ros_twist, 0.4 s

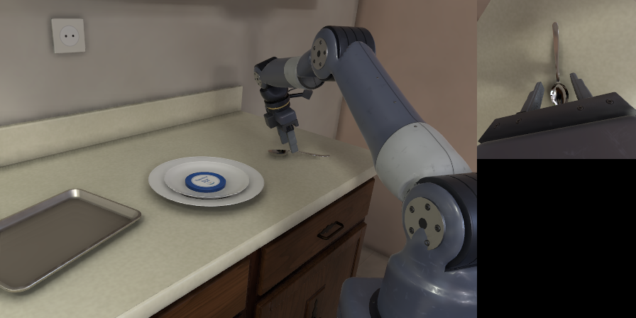R 153 -663 948, -36 -15 -92, -27 96 -5, 55. Camera 388 438 1345, -8 -92 -38, -100 6 7

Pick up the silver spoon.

twist: {linear: {x: -0.085, y: -0.010, z: 0.018}, angular: {x: 0.26, y: -1.11, z: -0.23}}
gripper: {position: 0.044}
